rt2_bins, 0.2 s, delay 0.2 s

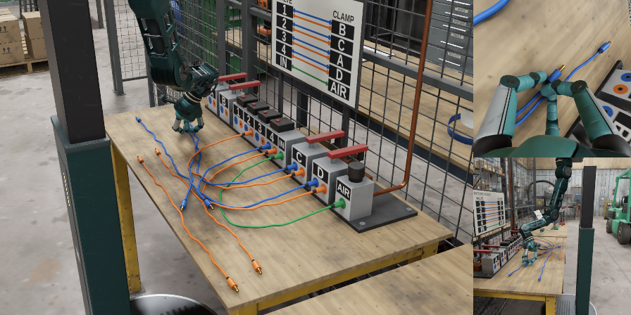R 292 352 841, 9 54 -84, 92 27 27, 18, tips 0 -20 152, -10 -6 133, -17 10 152. Base. Camera -299 -1374 1605, 37 82 -44, 91 -42 -2

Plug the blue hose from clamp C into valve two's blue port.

0 128 127 124 128 128 128 225 128 128 128 128 128 128 128 128 128 128 128 128
